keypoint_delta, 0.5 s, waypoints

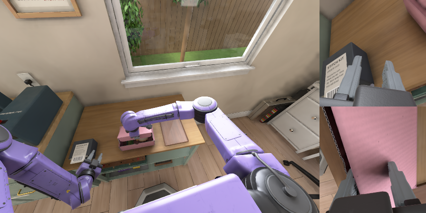R -148 624 329, -4 98 20, -18 -21 96, 48. L -366 642 202, -23 47 85, 74 65 -16, 36. Base. Camera 751, 0 74 67, 100 0 0

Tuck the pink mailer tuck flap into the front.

R499527505511496446504514486 L441512457484494501522469516 B500500500
